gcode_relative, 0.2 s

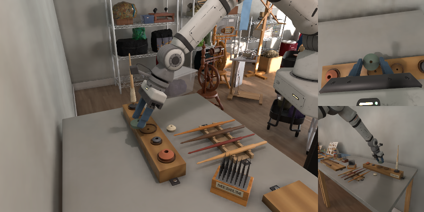R 758 294 897, 47 20 -86, 39 -92 0, 51. Camera 651 905 1258, 6 -89 -45, -100 -5 -3

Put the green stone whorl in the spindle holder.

G91 G1 X-18.6 Y-16.2 Z-3.8 A-0.4 B-0.1 C-0.8 S41.7
